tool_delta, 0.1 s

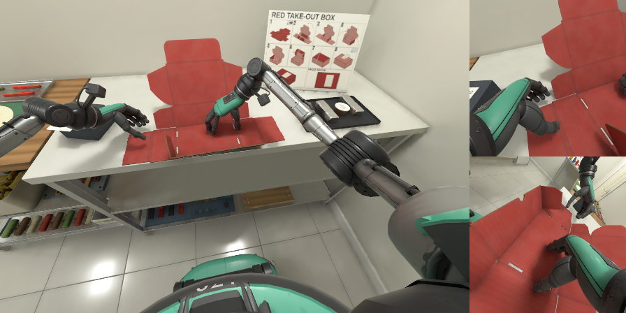R -23 411 440, -1 100 2, -97 -1 -24, 85, tips 14 -1 126, 21 96 127, 3 101 125, -12 102 122, -28 99 105. L -302 384 408, 48 87 12, 23 1 -97, 60, tips 15 -9 125, 21 -84 126, 4 -84 125, -12 -85 122, -28 -87 109. Base. Head -11 46. Camera 428, 2 79 61, 100 -2 0

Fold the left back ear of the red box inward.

R500499506501501500485t501507501i500499501m501497501l500501499 L501457505500500499501t500500500i500500500m500500500r500499500l500500500 B500500500 E499500
